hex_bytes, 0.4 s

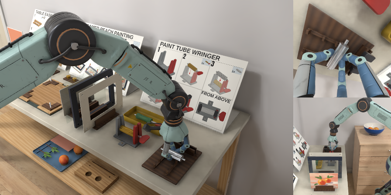R 102 666 725, 9 99 12, 58 -15 80, 12, tips 0 -30 145, 2 3 144, -7 3 142. Base. Camera 697, 0 52 85, 100 0 0

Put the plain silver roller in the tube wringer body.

89E846659800800800C92800800800800800800800800800800800800
